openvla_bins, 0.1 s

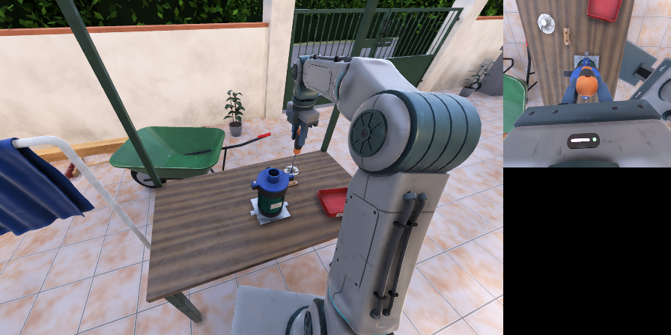R 165 -101 647, 5 73 69, 41 61 -68, 32. Base. Head 7 42. Camera 750, 0 -74 -67

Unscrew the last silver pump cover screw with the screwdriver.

128 128 127 128 161 159 52 128 128 128 128 128
